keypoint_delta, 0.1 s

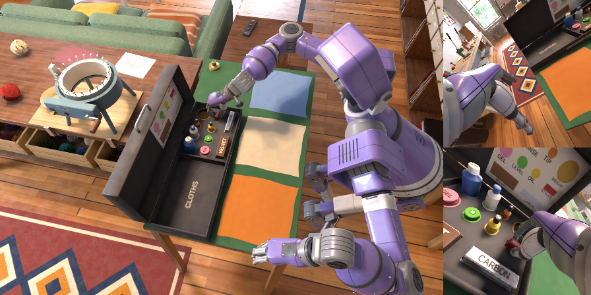R -62 1054 847, 0 100 0, -99 0 17, 11, tips 15 35 125, 24 62 125, 6 61 126, -10 44 55. L 117 888 218, 0 100 0, 98 0 -18, 96, tips 15 12 123, 21 -106 124, 4 -106 125, -13 -107 122. Base. Camera 1096, -4 84 54, 100 4 0

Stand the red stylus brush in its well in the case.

R500500500489500502512501498t500510497i500495499m500494498r500500500 L500500500 B500500500
